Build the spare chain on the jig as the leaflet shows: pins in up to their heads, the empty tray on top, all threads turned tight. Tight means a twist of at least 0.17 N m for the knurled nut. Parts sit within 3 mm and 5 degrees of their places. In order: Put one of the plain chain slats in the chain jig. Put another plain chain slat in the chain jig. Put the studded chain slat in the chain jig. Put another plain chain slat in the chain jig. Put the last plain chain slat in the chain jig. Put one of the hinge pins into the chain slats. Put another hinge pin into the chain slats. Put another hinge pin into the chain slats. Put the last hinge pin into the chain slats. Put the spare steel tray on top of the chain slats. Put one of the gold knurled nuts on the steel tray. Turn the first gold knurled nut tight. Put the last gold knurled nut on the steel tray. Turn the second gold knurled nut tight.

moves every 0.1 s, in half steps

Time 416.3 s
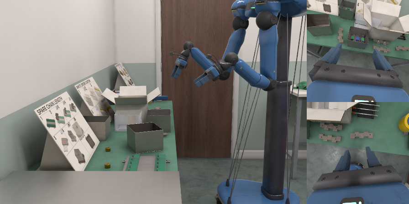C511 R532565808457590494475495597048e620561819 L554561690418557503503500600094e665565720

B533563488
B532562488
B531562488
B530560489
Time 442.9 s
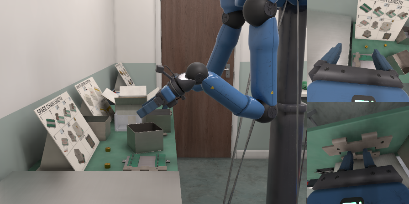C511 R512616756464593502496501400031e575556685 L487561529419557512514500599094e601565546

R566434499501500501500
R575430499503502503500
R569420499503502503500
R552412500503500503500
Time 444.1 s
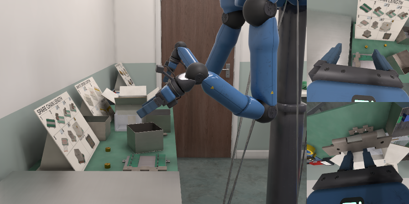C511 R514564757458590510493508401031e572552691 L487561529419558512514500599094e601565546

R489488500501500501500
hold
hold
R500500500
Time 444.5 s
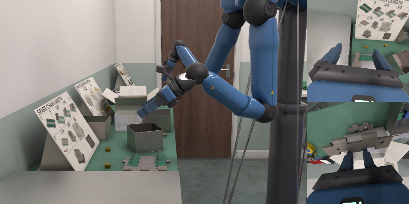C511 R513563757458590511493508401031e572552692 L488561529419557512514500599094e601565546

B500501501
B500503511
B501508527
B501513543
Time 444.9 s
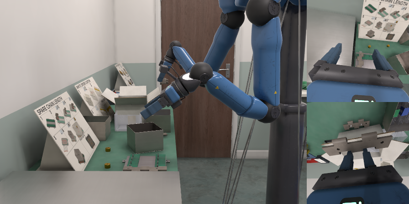C511 R503563749457590508499508400031e568552688 L492560520418557507508500600094e603565544

B501516554
B501517558
B502516555
B501512544
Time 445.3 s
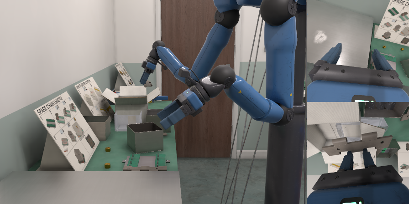C511 R478562719457590501516509402031e552552672 L505561491418558493491499600094e611565535

B500507528
hold
hold
hold
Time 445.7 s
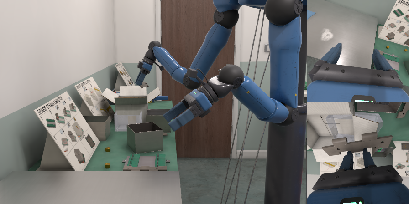C511 R475563715456590499519508402031e548552667 L509560488419557490488500599094e614565534

hold
hold
hold
hold
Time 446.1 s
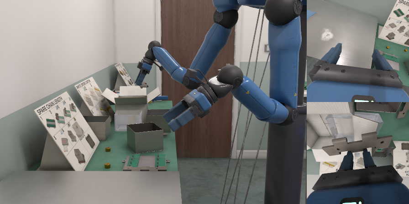C511 R474563714457590499519508402031e548552667 L509561487419558491488500599094e614565534

hold
hold
R500500503
R501500496
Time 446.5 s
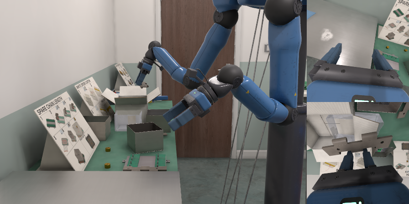C511 R474563715456590499519508402031e548552667 L509561488419557490488500599094e614565534

R502502483499504499500
R503506467497510497500
R507512443497518494500
R509518420496524493500
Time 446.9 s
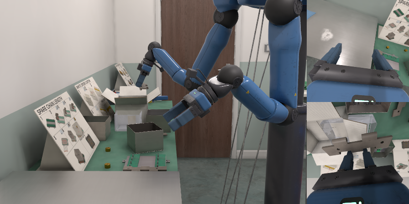C511 R475565705459591502508506401031e550554662 L509561488419557490488500599094e614565534

R509524402493528493500
R509526394493532493500
R512526391494534492500
R512526391494534492500
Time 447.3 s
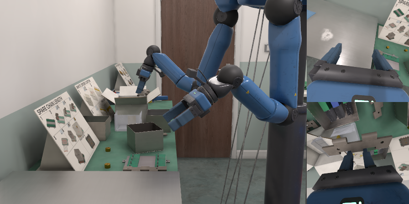C511 R478571681466594508483502401031e556560648 L509561488419558490488500599094e614565534

R512528391494534495500
R512528391494534495500
R511526392494534495500
R511526392496534496500
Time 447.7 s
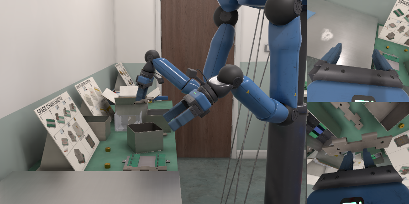C511 R480577657472595513458500409031e562563637 L509561488419557490488500599094e614565534

R512526391496536496500
R512526391497536497500
R511526392497534497500
R509526391496534499500
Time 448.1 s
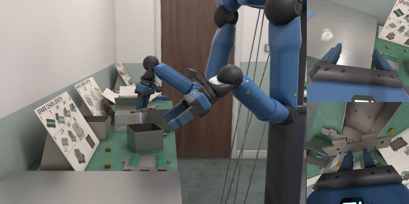C511 R482583632479596519435500424031e565564631 L509561488419557490488500599094e614565534

R509526391496534502500
R509526391497534503500
R509526391496534504500
R510526389496534504500
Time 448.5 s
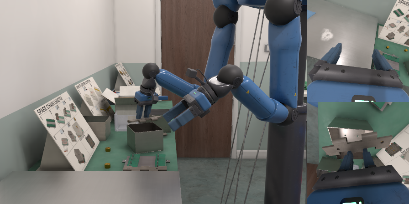C511 R484589608481596523417497444031e564563626 L509561488419558490488500599094e614565534

R508524389496532504500
R508526389494532503500
R510526389496534502500
R510524389497536500500
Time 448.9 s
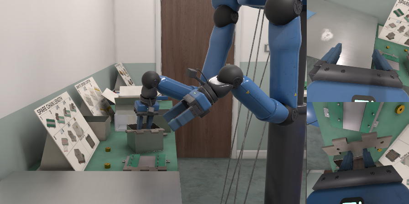C511 R486595586485595526407495465031e558560616 L509561488419557490488500599094e614565534

R510524389500536497500
R511526392503536494500
R509532402508536491500
R509536418511530491500
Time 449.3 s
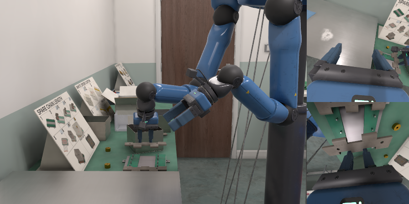C511 R489602561498594535400500495031e548552600 L509561488419557490488500599094e614565534

R507540440507520496500
R503542465500512500500
R502534486497506500500
R501522499
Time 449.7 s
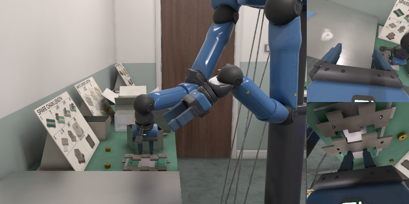C511 R490611554502593536400501503031e543545591 L509561487419557491488500599094e614565534

R499510501
hold
hold
hold
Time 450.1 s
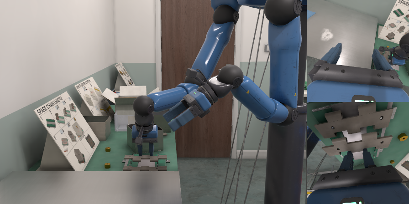C511 R490611554502593536400501503031e543545591 L509561488419557491488500599094e614565534

hold
R500502500
R500508500
R500514497
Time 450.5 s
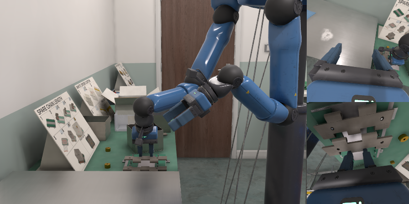C511 R490613554502593536400501503031e542545591 L509561488419557491488500599094e614565534

R500518497501500501500
R500520497
R500520500
R500516500
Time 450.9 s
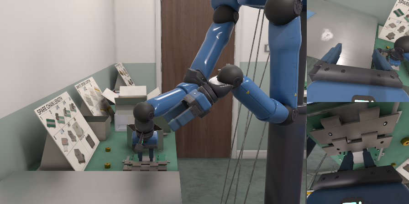C511 R490617553502593537400501503031e542543589 L509561487419557491488500599094e614565534

R500512500
R500508500
R500506500
hold
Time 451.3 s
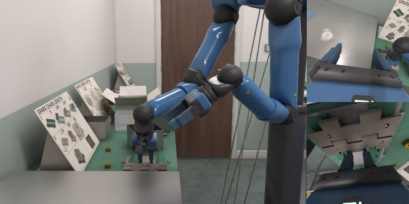C511 R490619553502593536400501503031e541542588 L509561488419557491488500599094e614565534

hold
R500502500501500501513
hold
hold
R500502500499500501500
